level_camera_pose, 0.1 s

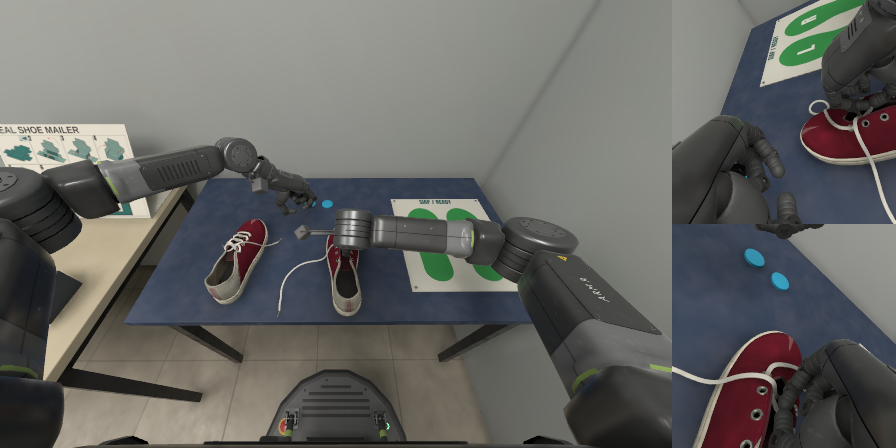R 27 524 359, 4 100 -6, 2 6 100, 0, tips 17 39 107, 19 52 109, 7 43 68, -10 41 61, -21 41 55. L -102 451 435, 4 100 -8, -88 0 -47, 6, tips 17 -32 106, 18 -62 108, 6 -43 74, -10 -40 66, -22 -39 59. Base. Head 0 46. Camera 602, 0 76 66, 100 0 0
R507631340504600494502506600000t500500500i500500500m500500500r500500500l500500500 L475613359504600492412500453006t500500500i500500500m500500500r500500500l500500500 B500500500 E500500

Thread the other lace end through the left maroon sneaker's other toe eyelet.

Rt501504498i501496497m500500501l501499500 L474613359504600492412500453006t500500501
